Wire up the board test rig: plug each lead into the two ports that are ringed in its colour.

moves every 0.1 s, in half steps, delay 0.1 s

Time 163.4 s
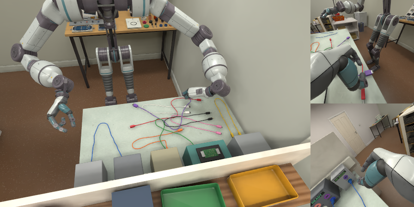C550 R398698372566544439432500427012t522535653i523580655m508555593e293680498 L570728459495589545599500511017t524468633i526416635m509445593e587661541

Le480530501
hold
hold
hold
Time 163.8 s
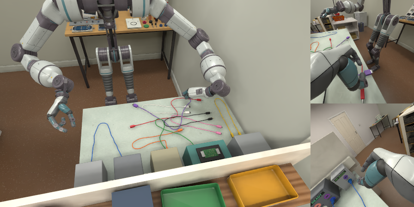C550 R398698372566544439432500427012t522535653i523580655m508555593e293680498 L570729460495589545599500511017t524468633i526416635m509445593e583667542

L500504500e504494500
L500508500e507490498
Le507490498
hold
hold
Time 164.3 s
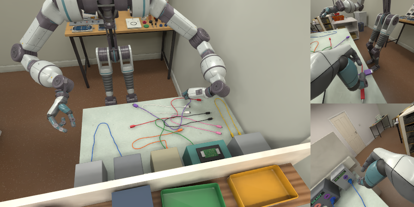C550 R398698372566544439432500427012t522535653i523580655m508555593e293680498 L570730460495589545599500511017t524468633i526416635m509445593e584666542

hold
Le504494500
L500502500500498500500e508486501
hold
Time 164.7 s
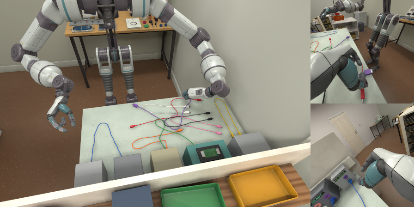C550 R398698372566544439432500427012t522535653i523580655m508555593e293680498 L570730460495589545599500511017t524468633i526416635m509445593e585665542

hold
hold
L500500500
hold
L499502508e507490505
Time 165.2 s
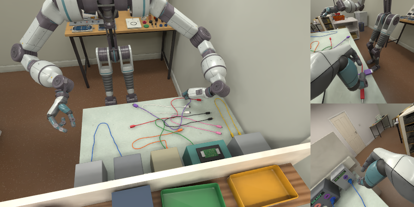C550 R398698372566544439432500427012t522535653i523580655m508555593e293680498 L570730460495589545599500512017t524468633i526416635m509445593e585664542

L497510520e516474514
L497518526e518470520
L497526526e509484516
L496528518
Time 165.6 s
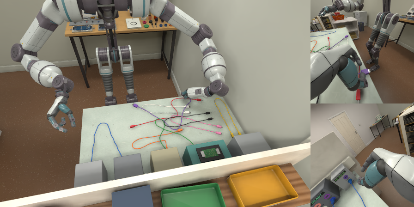C550 R398698372566544439432500427012t522535653i523580655m508555593e293680498 L570732463495589545599500511017t524468633i526416635m509445593e588660544

L497526507
L499520502
hold
hold
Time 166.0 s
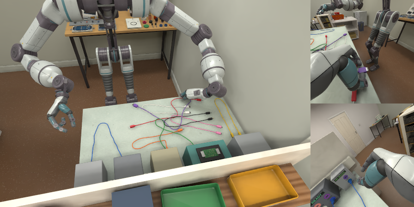C550 R398698372566544439432500427012t522535653i523580655m508555593e293680498 L569737465495589545599500512017t524468633i526416635m509445593e587661545

hold
Lt500496500i500504500
Lt500495500i500505500
hold
Li501505500
